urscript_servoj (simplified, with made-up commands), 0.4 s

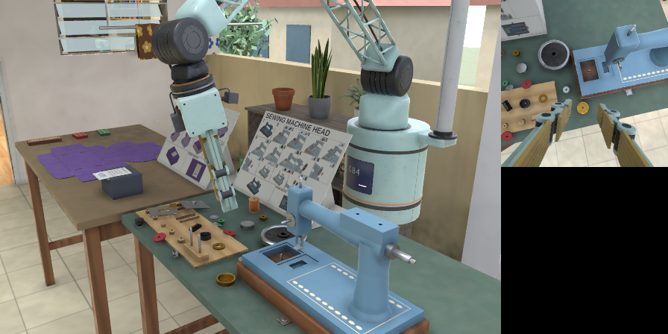R joints -14 49 76 8 67 30, 856 255 223, -23 8 -97, 34 94 0, 55. Torso joints 164. Base. Camera 1348 1070 610, -54 -78 -32, -82 57 -1
servoj([-0.2473, 0.8542, 1.3296, 0.1448, 1.1640, 0.5224])
rq_move(176)
set_torso([0.164])
set_base([0.000, 0.000, 0.0000])

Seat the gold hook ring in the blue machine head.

servoj([-0.2465, 0.8869, 1.3482, 0.1487, 1.1127, 0.5131])
